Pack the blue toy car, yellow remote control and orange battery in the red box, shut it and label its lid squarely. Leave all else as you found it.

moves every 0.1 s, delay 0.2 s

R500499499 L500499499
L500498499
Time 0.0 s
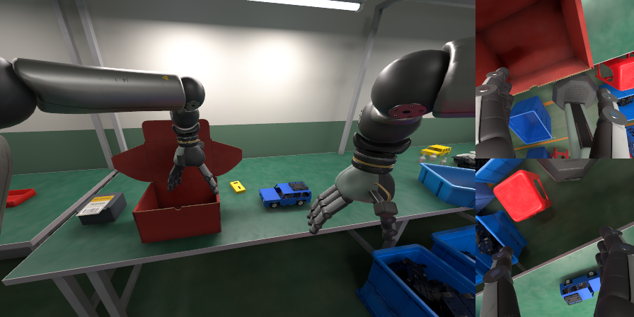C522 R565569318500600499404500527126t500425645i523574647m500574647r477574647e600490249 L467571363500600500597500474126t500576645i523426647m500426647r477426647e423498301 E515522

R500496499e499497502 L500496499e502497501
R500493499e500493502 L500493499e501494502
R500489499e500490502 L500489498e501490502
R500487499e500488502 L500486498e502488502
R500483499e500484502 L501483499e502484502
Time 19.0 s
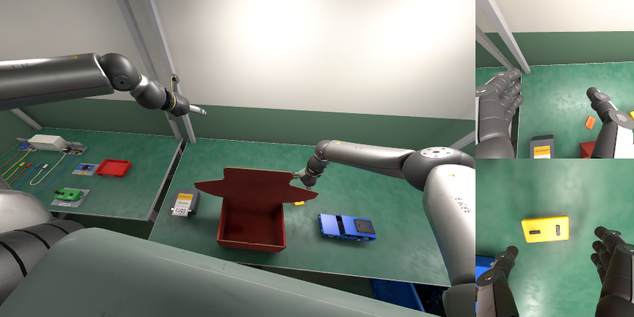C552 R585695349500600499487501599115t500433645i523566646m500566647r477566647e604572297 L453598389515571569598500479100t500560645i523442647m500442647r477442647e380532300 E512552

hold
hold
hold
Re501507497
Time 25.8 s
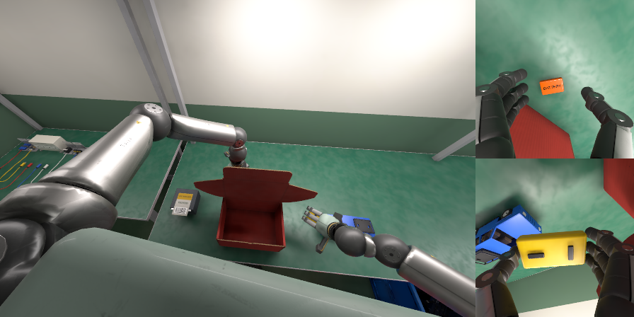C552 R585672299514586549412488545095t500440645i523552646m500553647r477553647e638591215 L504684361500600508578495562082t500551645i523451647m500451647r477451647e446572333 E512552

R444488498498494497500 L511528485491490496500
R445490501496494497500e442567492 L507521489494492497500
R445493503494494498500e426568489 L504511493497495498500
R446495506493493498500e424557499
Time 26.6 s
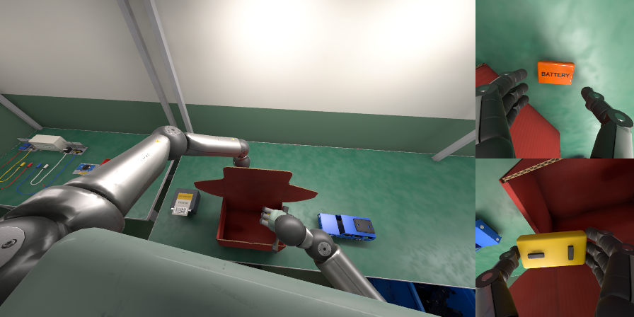C552 R540667302511593535403501526095t500440645i523552646m500553647r477553647e589634217 L510698354506600494566500575082t500551645i523451647m500451647r477451647e453584329 E512552

R476503518490489503500
R484502514492491503500
R492500507
hold
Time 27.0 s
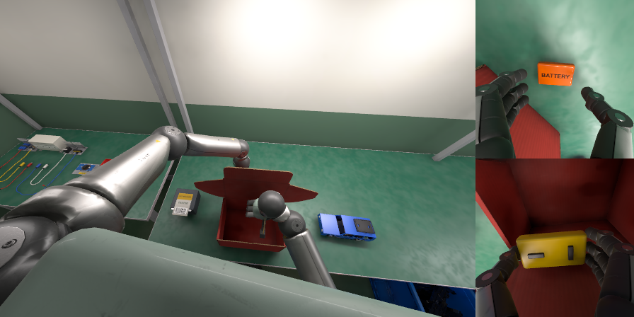C552 R529669310503598520401501510095t500440645i523552646m500553647r477553647e562638221 L510698354506600494566500575082t500551645i523451647m500451647r477451647e453584329 E512552

hold
hold
hold
hold
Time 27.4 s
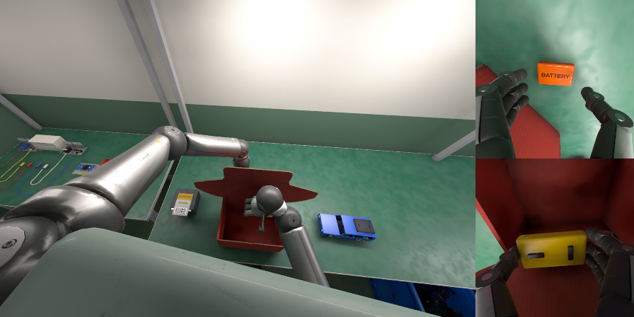C552 R528669310502598519400500509095t500440645i523552646m500553647r477553647e561638222 L510698354506600494566500575082t500551645i523451647m500451647r477451647e453584329 E512552

R499500499 L499499500
R499500500 L499499500
hold
hold
hold
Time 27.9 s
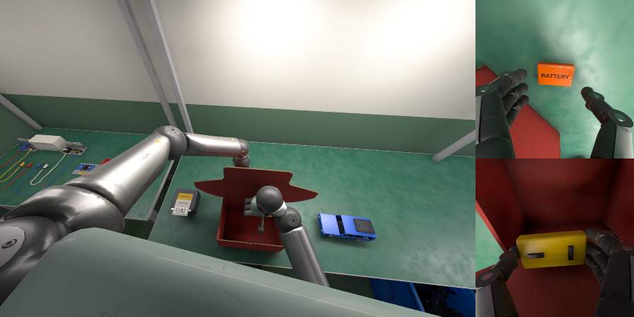C552 R528669310502598520400500509095t500440645i523552646m500553647r477553647e561638222 L510698354506600494566500575082t500551645i523451647m500451647r477451647e453584329 E512552

R501504494499499500500
R503511491498498500500
R504524496498499500500
R505537503498500500500
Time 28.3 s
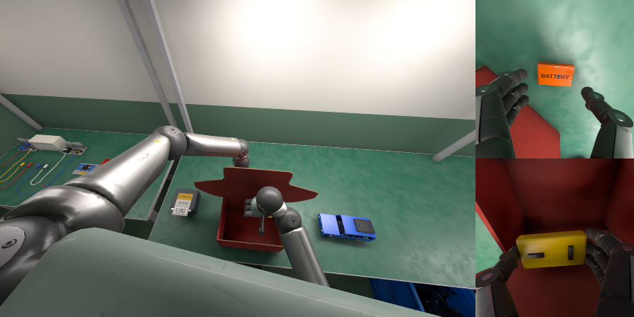C552 R528672309502598518400500508095t500440645i523552646m500553647r477553647e561638220 L510698354506600494566500575082t500551645i523451647m500451647r477451647e453584329 E512552

R506543507498500501500
R507543508
R508541508500500500500
R508538507
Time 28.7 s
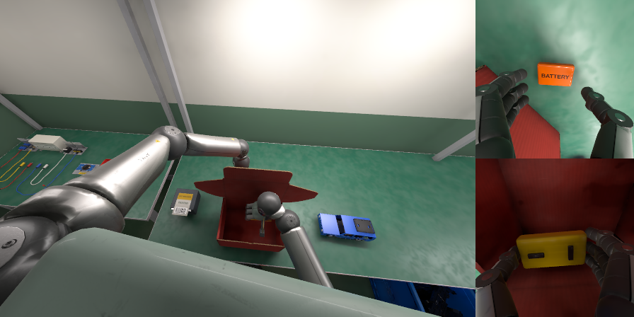C552 R531690311501599515400500508095t500440645i523552646m500553647r477553647e567638223 L510698354506600494566500575082t500551645i523451647m500451647r477451647e453584329 E512552

R505532506
R502526504
R500518502
R500511501t500513501i500494500m500495500r500495500
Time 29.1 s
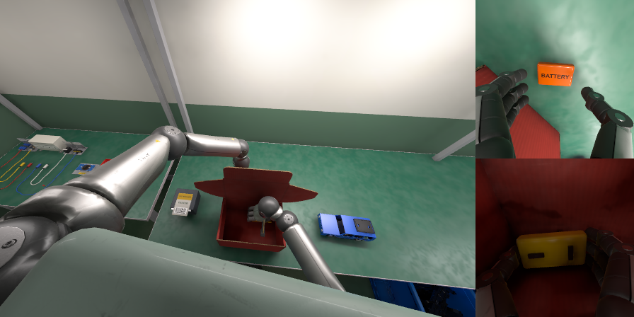C552 R533705314501599515400500508095t500440645i523552646m500553647r477553647e574637228 L510698354506600494566500575082t500551645i523451647m500451647r477451647e453584329 E512552

R500505500t500504501i500498500m500498500r500498500
Rt500499500i500501500m500501500r500501500
hold
Rt500499500m500501500r500501500
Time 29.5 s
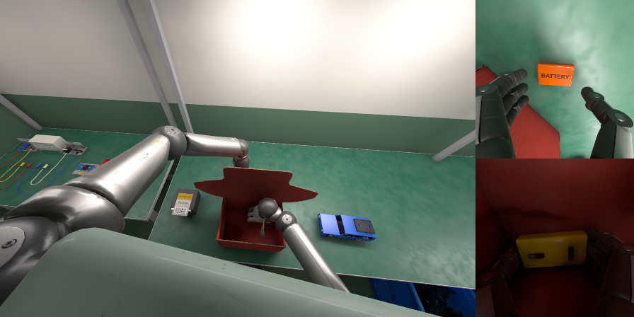C552 R533708315501599515400500508097t500439645i523554646m500554646r477554646e575637229 L510698354506600494566500575082t500551645i523451647m500451647r477451647e453584329 E512552

Ri500501500r500501500
Rt500497500i500503500m500503500r500503500
Rt500495500i500508500m500507500r500507500
Rt500495500i500509500m500508500r500508500
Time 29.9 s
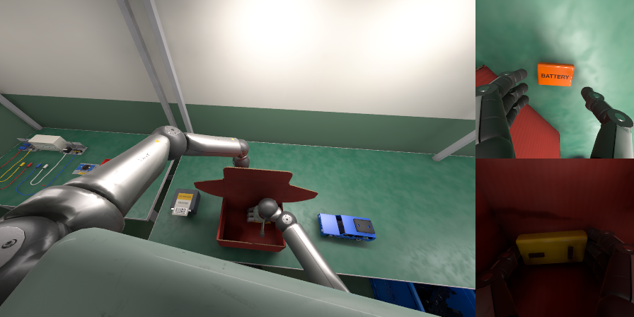C552 R533708314501599515400500508100t500437645i523555646m500555646r477555647e575637229 L510698354506600494566500575082t500551645i523451647m500451647r477451647e453584329 E512552

Rt500499500i500506500m500506500
hold
hold
Rt500501500
hold
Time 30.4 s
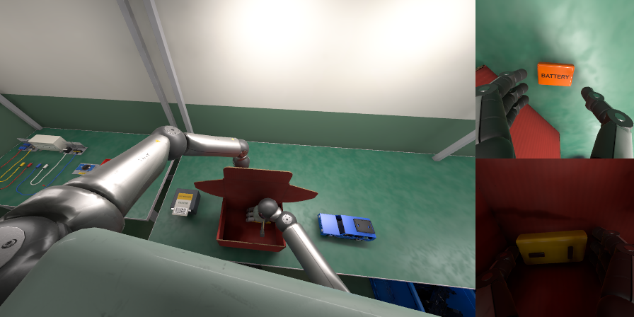C552 R533708314501599515400500508110t500435644i523563646m500563647r477563647e575637229 L510698354506600494566500575082t500551645i523451647m500451647r477451647e453584329 E512552

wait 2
R499485497 L496511501500500499500
R499470494 L494522502500499499500t500498500i500501500m500501500r500501500
R498459491 L496521500t500495500i500505500m500505500r500505500
R497451490 L499513499
R496446488501500500500 L500506499i500505500m500505500r500505500
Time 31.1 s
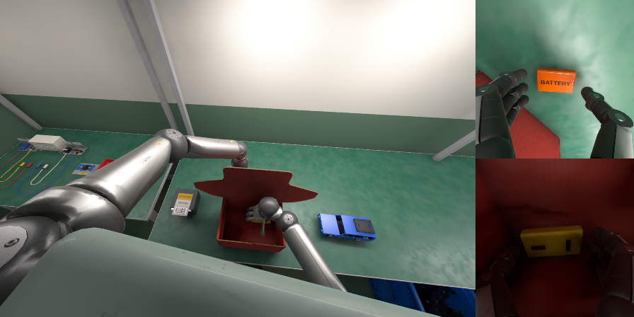C552 R533699313501599516400500508110t500435644i523563646m500563647r477563647e571638224 L508705355507600494565500576081t500550645i523452647m500452647r477452647e454588327 E512552

R495448488 Lt500498500i500505500m500505500r500505500
R495457489501500499500 L499500499t500498500i500505500m500505500r500505500
R496467492 Lt500497500i500505500m500505500r500505500
R498481496 Lt500497500i500505500m500505500r500505500
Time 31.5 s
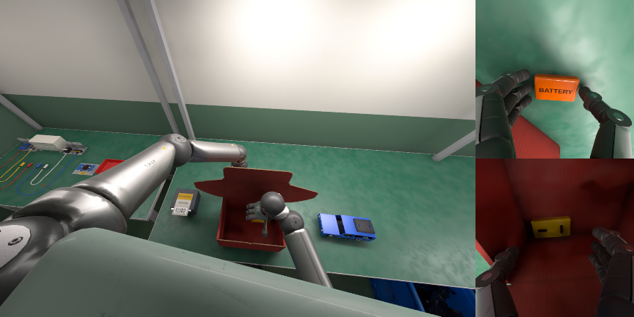C552 R531677309501599517400499508110t500435644i523563646m500563647r477563647e561638219 L508707355507600494565500576071t500546645i523456647m500458647r477458647e456589327 E512552

R499493498500500500500 Lt500496500i500505500m500505500r500505500
Lt500495500i500505500m500505500r500505500
Lt500501500i500505500m500501500r500501500
Li500505501
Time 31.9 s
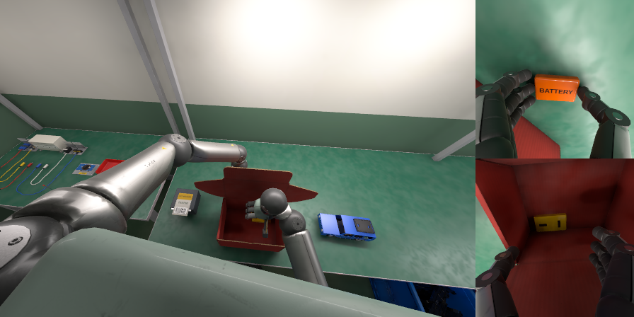C552 R531670307501598518400500508110t500435644i523563646m500563647r477563647e559638218 L508707355507600494565500576064t500544645i523459646m500463647r477463647e456589326 E512552

Li500505501
Li500505500
hold
Li500505500
Li500505500
hold
R502499499t500499500i500501500m500502500r500502500 L500499499i500500501
R512495495500504500500i500502500 L499491500t500494500i500502500m500503500r500503500
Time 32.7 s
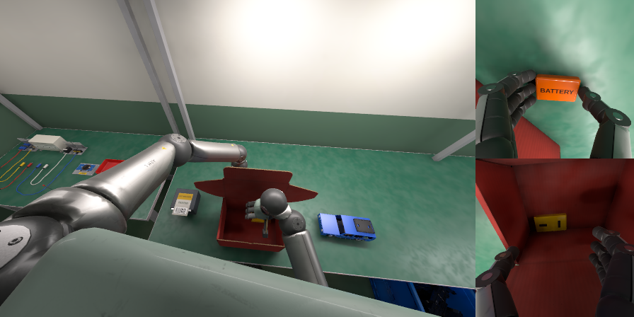C552 R531671307501598518400500508110t500435644i523563646m500563647r477563647e559638218 L508707355507600494565500576065t500546645i523464647m500463647r477463647e456589326 E512552

R524490491500508499500 L495482500t500489499i500505499m500506499r500506499
R536486487499512498500 L481473502501497498500t500485499i500507499m500507499r500507499
R545483484499515498500 L467469504501494497500t500486498i500508499m500508499r500508499
R548484484499516498500 L456470506500492497500t500488498i500509499m500508499r500508499
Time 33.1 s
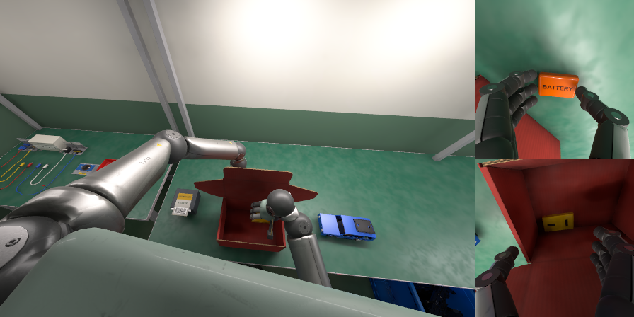C552 R540667304505598517402501518113t500434644i523565646m500565647r477565647e559638214 L505700356508600495564499577052t500537645i523468646m500468646r477468646e447585328 E512552

R548486485499516498500 L452475505500492496500t500501501i500501501m500501501r500501501
R550489487499516498500 L449477503500492496500t500500501i500501501m500502501r500502501e442481493
R550492488498517499500 L451478501501491496500t500498502i500503501m500503501r500503501e446482489
R552496488498518499500 L451478498502491496500t500496501i500505500m500505500r500505500e444483482
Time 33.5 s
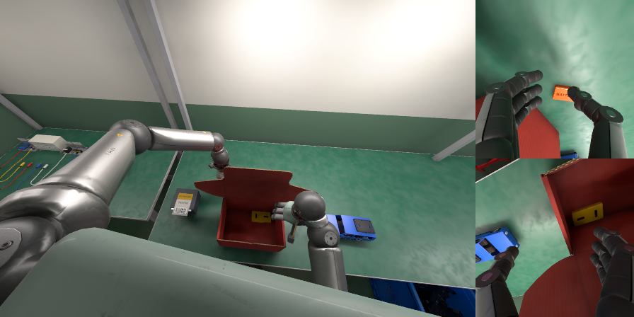C552 R562661298510599513409504541113t500434644i523565646m500565647r477565647e559637208 L485689358514599497554495584040t500530644i523472646m500472646r477472646e422576328 E512552

R552500488499518499500 L449479494502490495500t500496500i500505500m500505500r500505500e443485476
R550504489499518499500 L450482489503490495500t500495500i500505500m500505500r500505500
R547507491499518499500 L451486484503489495500t500495500i500505500m500505500r500505500
R545508495499518500500 L452489479504488495500t500495500i500505500m500505500r500505500
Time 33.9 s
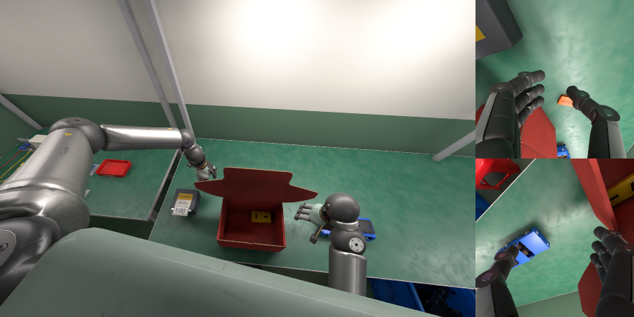C552 R584661293514599508423506564113t500434644i523565646m500565647r477565647e559637208 L463680356521598503540488591031t500526645i523478647m500478647r477478647e397569317 E512552

R542509499500518501500 L454491473505487495500t500495500i500505500m500505500r500505500
R537508504500518501500 L461493468505486495500t500495500i500505500m500505500r500505500
R535508509500518502500 L469494464505485495500t500495500i500505500m500505500r500505500
R533508514501518503500 L483494460506484496500t500495500i500505500m500505500r500505500
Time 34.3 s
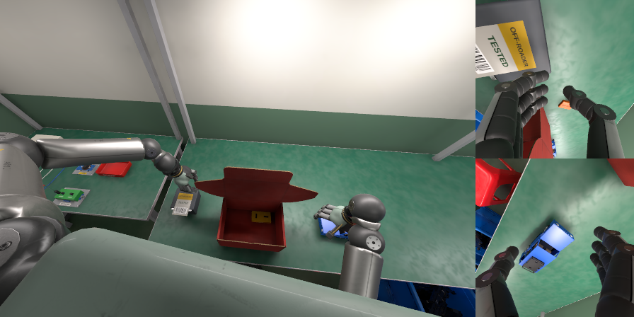C552 R602664293514599503444505582113t500434644i523565646m500565647r477565647e562638214 L444676345526595515521479596019t500521645i523484647m500484647r477484647e376565297 E512552

R530507517502518504500 L497493459506483497500t500495500i500505500m500505500r500505500
R529506518501517504500 L512491459506482498500t500495500i500505500m500505500r500505500
R528506518501517503500 L523490460505482498500t500495500i500505500m500505500r500505500
R527506519501518503500 L533489462505483498500t500495500i500505500m500505500r500505500
